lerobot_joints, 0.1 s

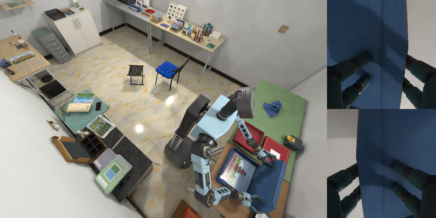R joints 51 40 -95 79 108 44 -126, 641 -151 196, 95 33 1, -33 95 0, 36, tips 18 -29 131, 19 24 130, -19 25 131, -19 -29 132. L joints 14 33 -37 82 -109 -17 56, 633 199 198, 96 -28 1, 28 96 0, 36, tips 19 28 131, 19 -24 131, -19 -24 131, -19 29 131. Torso joints 829. Base. Camera -18 -513 1224, -31 41 -86, 75 66 4
{"right_j1.pos": 51.4, "right_j2.pos": 40.0, "right_j3.pos": -94.8, "right_j4.pos": 78.7, "right_j5.pos": 108.0, "right_j6.pos": 43.6, "right_j7.pos": -126.2, "right_grip.pos": 32, "right_thumb_x.pos": 18.4, "right_thumb_y.pos": -28.5, "right_thumb_z.pos": 131.5, "right_index_x.pos": 18.6, "right_index_y.pos": 23.9, "right_index_z.pos": 130.3, "right_middle_x.pos": -18.6, "right_middle_y.pos": 24.9, "right_middle_z.pos": 130.7, "right_ring_x.pos": -18.6, "right_ring_y.pos": -29.2, "right_ring_z.pos": 131.5, "left_j1.pos": 14.4, "left_j2.pos": 33.4, "left_j3.pos": -37.4, "left_j4.pos": 82.0, "left_j5.pos": -109.2, "left_j6.pos": -17.1, "left_j7.pos": 56.3, "left_grip.pos": 33, "left_thumb_x.pos": 19.0, "left_thumb_y.pos": 28.3, "left_thumb_z.pos": 131.4, "left_index_x.pos": 18.6, "left_index_y.pos": -24.3, "left_index_z.pos": 130.5, "left_middle_x.pos": -18.6, "left_middle_y.pos": -24.2, "left_middle_z.pos": 130.8, "left_ring_x.pos": -18.6, "left_ring_y.pos": 28.7, "left_ring_z.pos": 131.5, "t1.pos": 829.0, "forward.pos": 0.0, "left.pos": 0.0, "turn_left.pos": 0.0}

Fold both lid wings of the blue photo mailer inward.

{"right_j1.pos": 47.0, "right_j2.pos": 35.0, "right_j3.pos": -90.2, "right_j4.pos": 81.1, "right_j5.pos": 122.5, "right_j6.pos": 54.4, "right_j7.pos": -143.8, "right_grip.pos": 21, "right_thumb_x.pos": 18.4, "right_thumb_y.pos": -19.5, "right_thumb_z.pos": 129.5, "right_index_x.pos": 18.6, "right_index_y.pos": 17.5, "right_index_z.pos": 129.3, "right_middle_x.pos": -18.6, "right_middle_y.pos": 15.9, "right_middle_z.pos": 128.7, "right_ring_x.pos": -18.6, "right_ring_y.pos": -16.3, "right_ring_z.pos": 128.5, "left_j1.pos": 4.1, "left_j2.pos": 14.2, "left_j3.pos": -19.4, "left_j4.pos": 85.1, "left_j5.pos": -98.1, "left_j6.pos": -15.1, "left_j7.pos": 23.4, "left_grip.pos": 30, "left_thumb_x.pos": 18.0, "left_thumb_y.pos": 25.0, "left_thumb_z.pos": 131.2, "left_index_x.pos": 18.6, "left_index_y.pos": -25.5, "left_index_z.pos": 131.2, "left_middle_x.pos": -18.6, "left_middle_y.pos": -25.4, "left_middle_z.pos": 130.9, "left_ring_x.pos": -18.6, "left_ring_y.pos": 24.1, "left_ring_z.pos": 130.8, "t1.pos": 829.0, "forward.pos": 0.1, "left.pos": 0.0, "turn_left.pos": 0.0}
